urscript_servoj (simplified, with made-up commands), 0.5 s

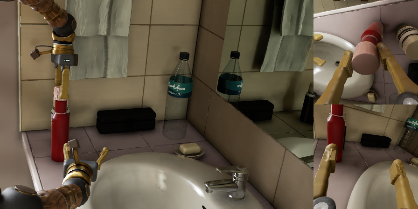R joints 72 2 72 67 59 -25 20, 496 231 133, 18 98 0, 98 -18 -3, 95. L joints 135 -1 -46 97 -135 67 134, 426 423 233, -2 -22 -98, -29 94 -20, 40. Torso joints 443. Camera 403 -939 790, 22 90 -39, 98 -19 10
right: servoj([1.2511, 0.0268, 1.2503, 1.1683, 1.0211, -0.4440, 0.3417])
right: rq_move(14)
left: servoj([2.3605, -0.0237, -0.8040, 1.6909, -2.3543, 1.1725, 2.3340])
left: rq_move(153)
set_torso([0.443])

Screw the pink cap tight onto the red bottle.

right: servoj([1.2514, 0.0258, 1.2498, 1.1670, 1.0210, -0.4439, 0.3428])
left: servoj([2.3466, -0.1750, -0.7992, 1.8308, -2.2865, 0.9519, 2.3182])
left: rq_move(159)
